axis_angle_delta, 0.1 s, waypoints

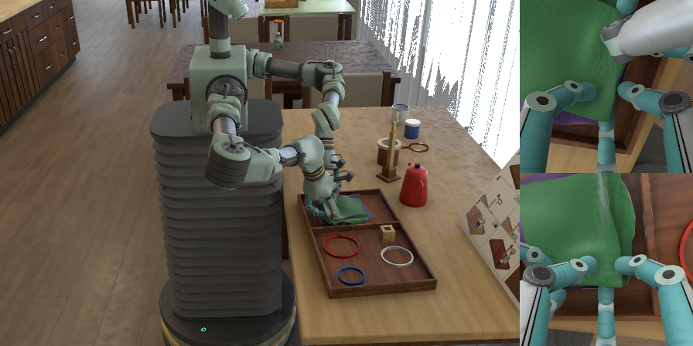R 334 -357 52, 32 18 -93, -54 -77 -33, 23, tips 0 -20 147, 16 9 146, -18 10 146. L 325 -278 52, -6 -37 -93, -56 -76 34, 25, tips 0 23 148, 18 -10 146, -16 -9 146. Base. Camera 115 -1661 883, 1 88 -47, 100 -3 -2

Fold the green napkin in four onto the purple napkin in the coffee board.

right position: -1.4 0.0 -0.2; rotation: -0.05 1.00 0.00 8.1; gripper: 3.9; thumb: 0.0 -0.7 0.0; index: 0.7 0.4 0.1; middle: -0.6 0.4 0.1
left position: -1.3 -0.2 -0.2; rotation: -0.11 0.99 0.00 7.6; gripper: 3.9; thumb: 0.0 0.4 -0.1; index: 0.6 -0.4 0.0; middle: -0.8 -0.5 0.1
base: 0.0 -0.1 0.0
